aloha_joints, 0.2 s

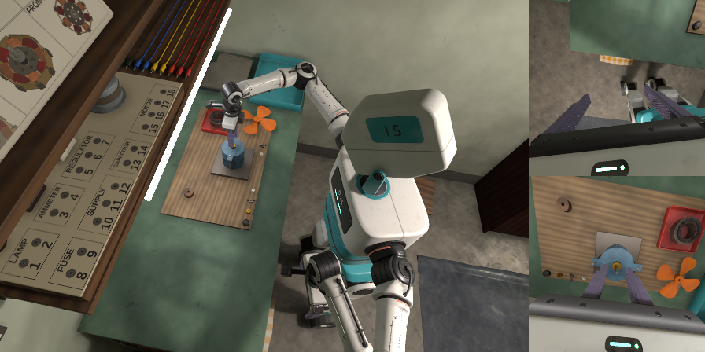R joints 112 65 -106 91 -81 94 -140, 469 -407 1025, 0 0 -100, -27 -96 0, 44. L joints 114 67 -83 138 118 -101 75, 273 240 1080, 0 0 -100, 0 -100 0, 128. Torso joints 387. Base. Camera 484 462 2103, -10 -53 -84, -99 9 6
[1.981, 1.162, -1.454, 2.409, 2.055, -1.769, 1.307, 1.00, 1.953, 1.138, -1.855, 1.590, -1.413, 1.632, -2.439, 0.35, 0.387, 0.000, 0.000, 0.000]

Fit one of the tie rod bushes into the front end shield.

[1.982, 1.161, -1.454, 2.409, 2.055, -1.769, 1.308, 1.00, 2.038, 1.147, -1.848, 1.592, -1.379, 1.721, -2.440, 0.35, 0.388, 0.000, 0.000, 0.000]
